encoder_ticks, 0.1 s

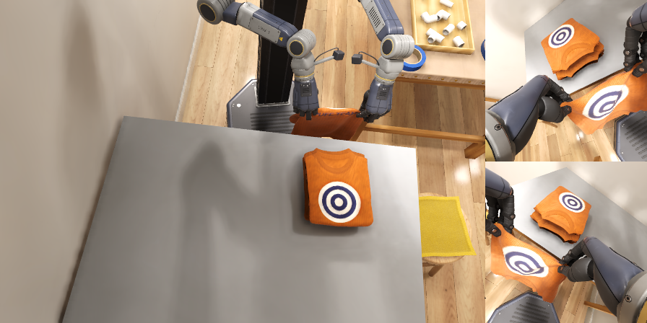R joints -83 -3 32 92 -20 -64 65, 343 44 872, -9 21 -97, 99 -7 -10, 0, tips 19 40 125, 22 55 127, 4 54 124, -12 46 122, -28 49 109. L joints 1 -13 8 101 17 -63 -18, 364 202 871, -15 -11 -98, -98 13 14, 0, tips 12 -40 123, 22 -55 127, 1 -56 126, -12 -47 122, -28 -49 109. Torso joints 744. Base. Camera 933 -215 1890, -39 2 -92, 7 100 -1
1105,2009,2408,3095,1825,1324,2788,0,19,40,125,22,55,127,4,54,124,-12,46,122,-28,49,109,2058,1903,2144,3196,2247,1335,1843,0,12,-40,123,22,-55,127,1,-56,126,-12,-47,122,-28,-49,109,744,0,0,2048

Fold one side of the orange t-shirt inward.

1101,2003,2403,3102,1823,1320,2796,0,22,85,97,17,24,111,5,45,119,-12,47,122,-28,49,109,2059,1895,2144,3205,2248,1335,1842,0,22,-81,98,19,-26,112,5,-42,118,-12,-48,122,-28,-50,109,744,3,0,2048
